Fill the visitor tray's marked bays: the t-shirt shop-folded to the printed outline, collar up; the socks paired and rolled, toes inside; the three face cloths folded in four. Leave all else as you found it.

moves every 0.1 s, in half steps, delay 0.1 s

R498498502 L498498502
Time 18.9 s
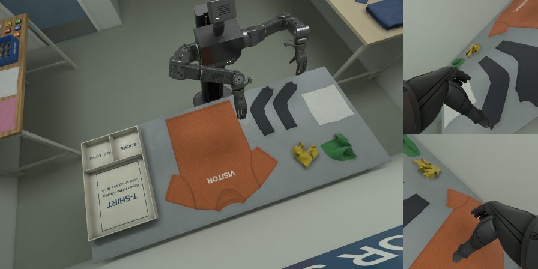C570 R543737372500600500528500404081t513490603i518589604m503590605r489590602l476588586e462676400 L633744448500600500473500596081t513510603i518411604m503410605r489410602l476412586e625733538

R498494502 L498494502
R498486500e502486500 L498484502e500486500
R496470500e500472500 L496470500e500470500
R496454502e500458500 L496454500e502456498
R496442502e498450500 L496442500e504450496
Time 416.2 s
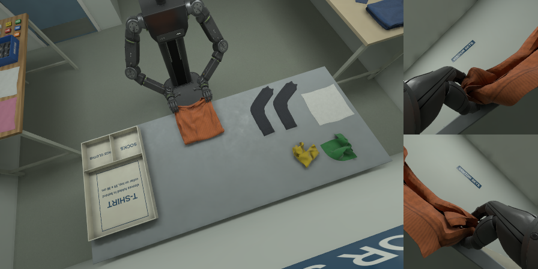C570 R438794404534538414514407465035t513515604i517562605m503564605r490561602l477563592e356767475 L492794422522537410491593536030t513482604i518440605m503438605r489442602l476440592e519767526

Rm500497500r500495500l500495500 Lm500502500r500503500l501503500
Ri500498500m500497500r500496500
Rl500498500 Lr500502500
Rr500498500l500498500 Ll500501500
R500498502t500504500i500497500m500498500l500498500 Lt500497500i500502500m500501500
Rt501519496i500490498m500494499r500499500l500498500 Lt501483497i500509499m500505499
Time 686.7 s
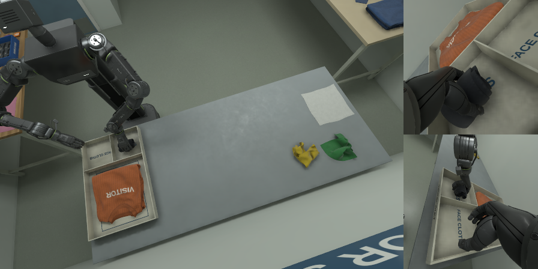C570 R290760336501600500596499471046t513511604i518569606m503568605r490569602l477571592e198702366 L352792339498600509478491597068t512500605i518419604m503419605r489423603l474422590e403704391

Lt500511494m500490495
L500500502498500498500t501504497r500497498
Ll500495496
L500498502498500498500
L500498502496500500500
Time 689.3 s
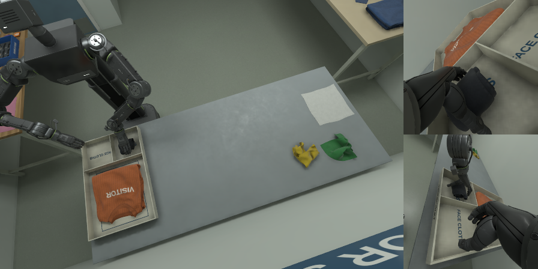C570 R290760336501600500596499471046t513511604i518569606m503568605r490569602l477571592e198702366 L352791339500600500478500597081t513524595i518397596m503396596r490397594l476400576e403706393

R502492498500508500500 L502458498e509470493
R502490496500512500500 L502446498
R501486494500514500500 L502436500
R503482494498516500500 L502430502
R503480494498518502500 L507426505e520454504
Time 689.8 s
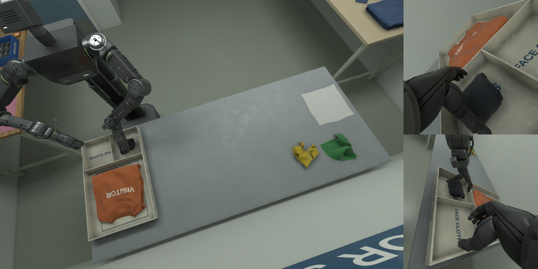C570 R290758335501600500593499464046t513511604i518569606m503568605r490569602l477571592e198702366 L353783339500600500478500598081t513524595i518397596m503396596r490397594l476400576e406700392

R503478494500520500500 L511426509e523452508
R503478492500522500500 L517426514e528454515
R503478492500522500500 L520428516e528456519
R505478493498522500500 L524430518498502500500e531456525
R505478491498524498500 L526434520e531456529
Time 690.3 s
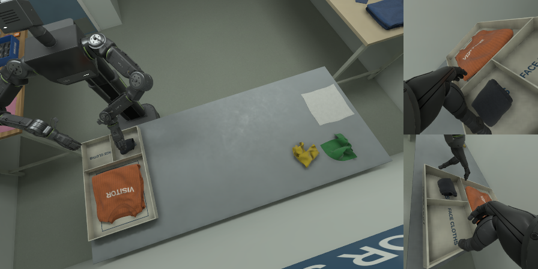C570 R291754333500600500588500452046t513511604i518569606m503568605r490569602l477571592e199702365 L355768340500600500478500597081t513524595i518397596m503396596r490397594l476400576e412691395

R505480491496526496500 L530438523496504498500
R503480490496528496500 L536440523496506498500
R503482492496526496500 L539446524494506499500
R503482492498524496500 L541452524
R503486494498520496500 L536462523496504498500
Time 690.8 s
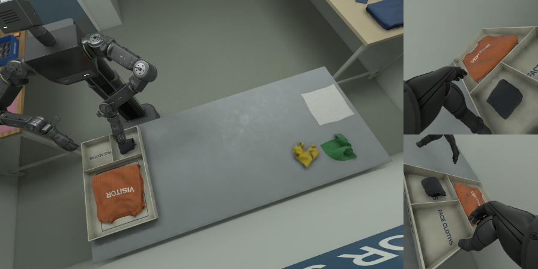C570 R292749330502600498575497434046t513511604i518569606m503568605r490569602l477571592e200703365 L362753345500600497481503598081t513524595i518397596m503396596r490397594l476400576e419682404

R503488494498516498500 L530470517
L517484510
L507492505
hold
hold
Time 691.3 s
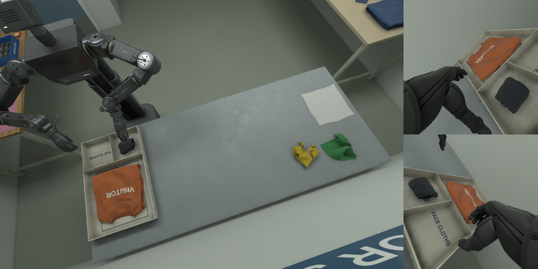C570 R293747329503600496568495427046t513511604i518569606m503568605r490569602l477571592e201704364 L368747348501600495483505598081t513524595i518397596m503396596r490397594l476400576e424679412

hold
hold
B500503500
B500506500
B501510500
B501513500
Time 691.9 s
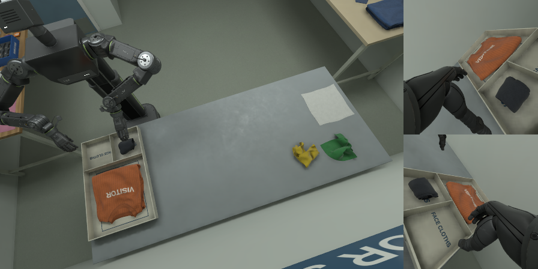C570 R294747329503600496568495427046t513511604i518569606m503568605r490569602l477571592e202704364 L369747348501600495483505598081t513524595i518397596m503396596r490397594l476400576e425679412

B501517500
B501520500
B501523499
B501526499
B501529500
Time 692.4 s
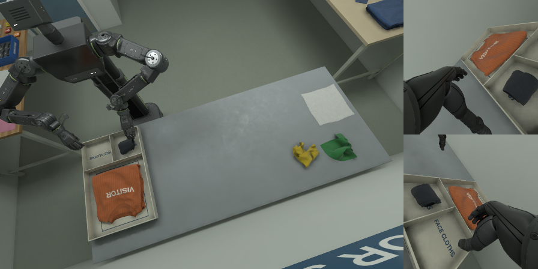C570 R304747332503600496568495427046t513511604i518569606m503568605r490569602l477571592e211704367 L379747351501600495483505598081t513524595i518397596m503396596r490397594l476400576e434679414

B501532500
B502535500
B502538499
R502498502 B502541499
B502544499
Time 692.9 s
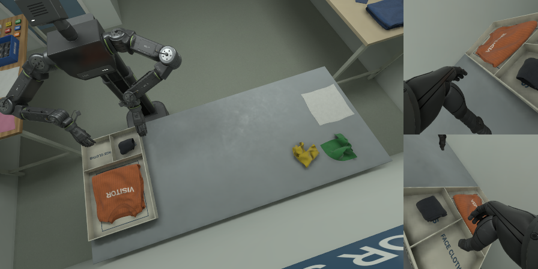C570 R321747336503600496568495427046t513511604i518569606m503568605r490569602l477571592e228704371 L396747355501600495483505598081t513524595i518397596m503396596r490397594l476400576e451679419

B502547500
B502549500
B502552500
B503554499
B503556499
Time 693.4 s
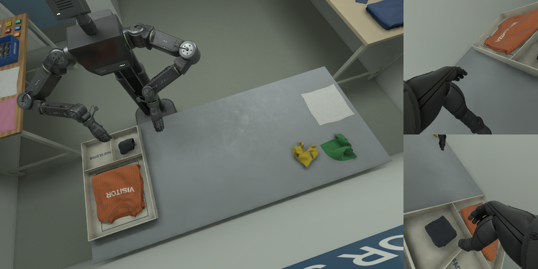C570 R346747343503600496568495427046t513511604i518569606m503568605r490569602l477571592e252704378 L422747362501600495483505598081t513524595i518397596m503396596r490397594l476400576e475679425

B503558499
B503561499
B503563499
B503564500
B503566500
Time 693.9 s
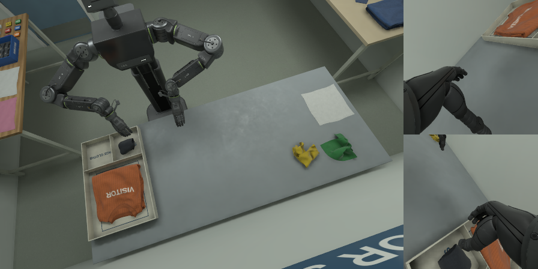C570 R377747352503600496567495426046t513511604i518569606m503568605r490569602l477571592e283704387 L452747370501600495483505598081t513524595i518397596m503396596r490397594l476400576e506679433

B503568499
B503569499
B503570499
B503572499
B504573499
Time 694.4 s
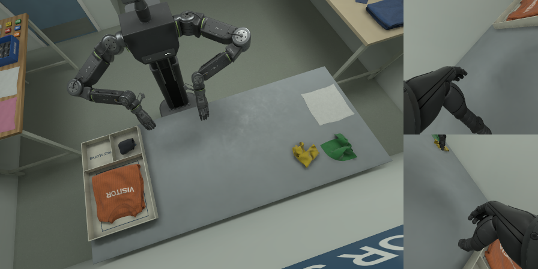C570 R409747360503600496567495426046t513511604i518569606m503568605r490569602l477571592e318704396 L484747378501600495484505599081t513524595i518397596m503396596r490397594l476400576e541679442

B504573499
B503574499
B503575499
B504575499
B504575499
